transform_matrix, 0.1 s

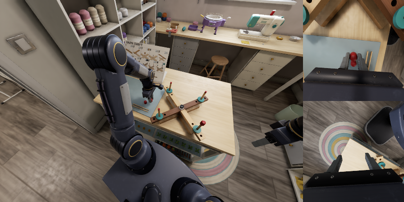R 405 -261 233, 0 0 -100, -77 64 0, 70. L 389 323 74, 3 -13 -99, -98 -22 0, 23. Base. Head 37 54. Camera 30 45 674, 47 36 -81, 61 -80 0
right matrix: -0.641 -0.767 0.001 0.405 -0.767 0.641 -0.003 -0.261 0.002 -0.003 -1.000 0.233; gripper: 0.070
left matrix: 0.216 -0.976 0.028 0.389 -0.967 -0.218 -0.133 0.323 0.136 0.002 -0.991 0.074; gripper: 0.023
base: 0.000 0.000 0.000
head: 0.651 0.936

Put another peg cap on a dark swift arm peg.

right matrix: -0.641 -0.767 0.001 0.406 -0.767 0.641 -0.003 -0.261 0.002 -0.003 -1.000 0.232
left matrix: 0.216 -0.976 0.026 0.414 -0.967 -0.217 -0.133 0.291 0.136 0.004 -0.991 0.107; gripper: 0.000
